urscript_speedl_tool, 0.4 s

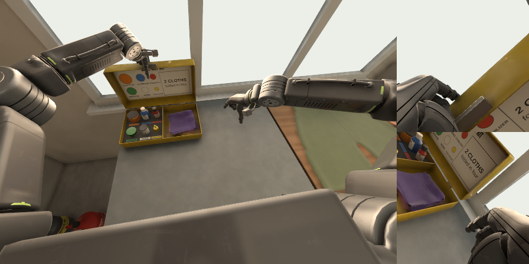R 145 424 375, 0 100 0, -57 0 82, 61, tips 12 -11 103, 13 89 104, 5 37 62, -8 34 55, -18 33 50. L -227 340 571, -3 99 16, 15 16 -98, 60, tips 12 10 103, 13 -89 104, 6 -36 62, -8 -34 56, -18 -33 50. Base. Head -9 56. Camera 597, 0 83 55, 100 0 0

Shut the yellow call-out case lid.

speedl(in_tool([0.001, 0.000, -0.001, 0.00, 0.00, 0.00]), a=5) # right
rq_move(62) # right
set_thumb([0.000, 0.000, 0.000]) # right
set_index([0.000, 0.000, 0.000]) # right
set_middle([0.000, 0.000, 0.000]) # right
set_ring([0.000, 0.000, 0.000]) # right
set_little([0.000, 0.000, 0.000]) # right
speedl(in_tool([0.000, 0.196, -0.016, 0.62, 0.01, -0.01]), a=5) # left
rq_move(66) # left
set_thumb([0.000, 0.000, 0.000]) # left
set_index([0.000, 0.000, 0.000]) # left
set_middle([0.000, 0.000, 0.000]) # left
set_ring([-0.003, 0.000, -0.002]) # left
set_little([0.000, 0.000, 0.000]) # left
set_base([0.000, 0.000, 0.000])
set_head([0.00, 0.00])
